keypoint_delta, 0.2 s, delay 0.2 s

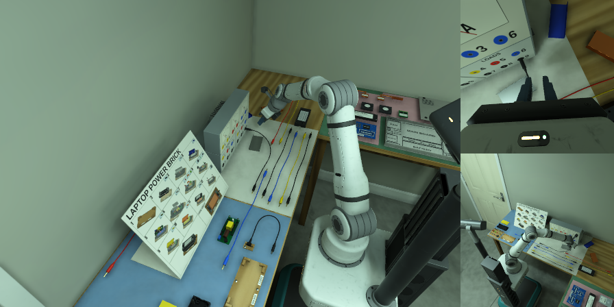R 144 882 1173, -36 88 31, 67 1 75, 23. Base. Camera 965, -1 68 73, 100 1 0

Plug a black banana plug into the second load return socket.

R533490498544508535568508498 B500500500
